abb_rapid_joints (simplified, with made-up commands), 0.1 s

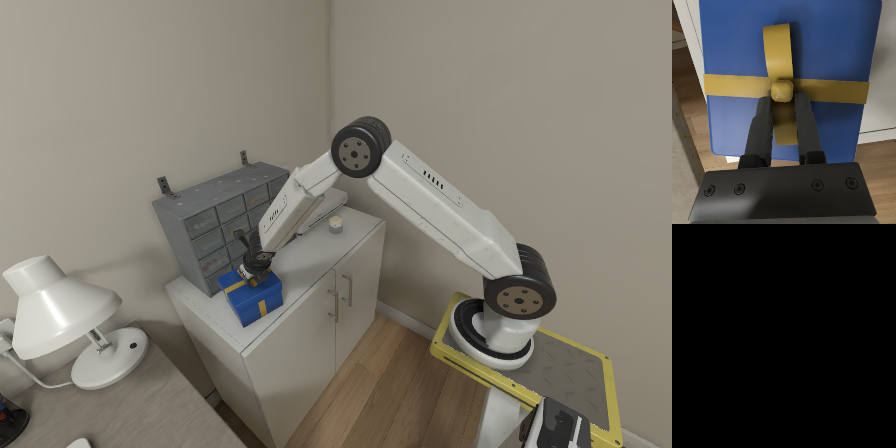R joints -14 50 93 -47 12 63, 678 109 118, 49 -4 -87, -8 -100 0, 17. Camera 162 408 666, 49 -67 -55, -81 -59 0
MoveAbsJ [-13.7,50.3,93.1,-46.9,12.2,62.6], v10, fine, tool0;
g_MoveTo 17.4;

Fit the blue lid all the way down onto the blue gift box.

MoveAbsJ [-13.7,50.4,93.1,-47.2,12.1,62.9], v20, fine, tool0;
g_MoveTo 28.5;
